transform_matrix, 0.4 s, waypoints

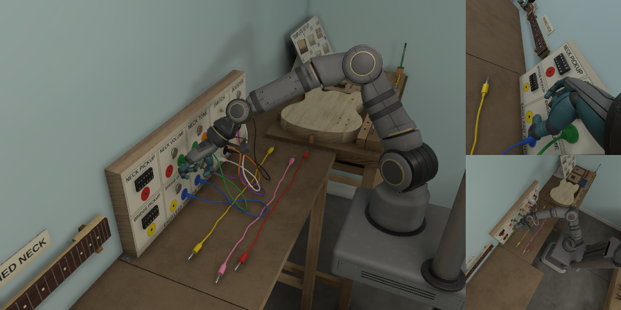R 563 148 161, 15 4 -99, 64 75 13, 24, tips 13 14 91, 13 65 92, 5 36 62. Base. Camera 75 902 797, 38 -76 -53, -90 -43 -2
matrix: -0.750 0.643 0.155 0.563 0.656 0.754 0.044 0.148 -0.088 0.135 -0.987 0.161; gripper: 0.024; thumb: 0.013 0.014 0.091; index: 0.013 0.065 0.092; middle: 0.005 0.036 0.062
base: 0.000 0.000 0.000

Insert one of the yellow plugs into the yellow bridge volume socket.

matrix: -0.429 0.903 0.023 0.535 0.879 0.412 0.241 0.183 0.208 0.124 -0.970 0.100; thumb: 0.014 0.014 0.091
